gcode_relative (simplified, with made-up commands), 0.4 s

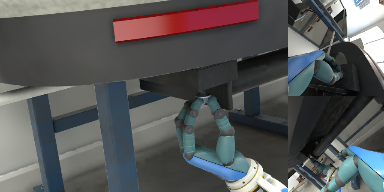R 346 46 98, 12 99 0, 99 -12 0, 96, tips 15 -12 123, 21 106 124, 4 106 125. L 452 245 172, 0 0 100, -56 -83 -1, 4, tips 19 -36 123, 24 -57 125, 6 -53 123. Base. Camera 8 667 363, 79 -56 -27, -60 -80 -11

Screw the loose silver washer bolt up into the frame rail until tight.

T2 G91 G1 X0.1 Y-0.7 Z-0.3 A-0.4 B0.1 C11.9 S0.0
T2 M100 (thumb) -3.5 12.5 5.5
T2 M100 (index) 1.4 -6.8 2.7
T2 M100 (middle) -0.2 -6.2 2.6
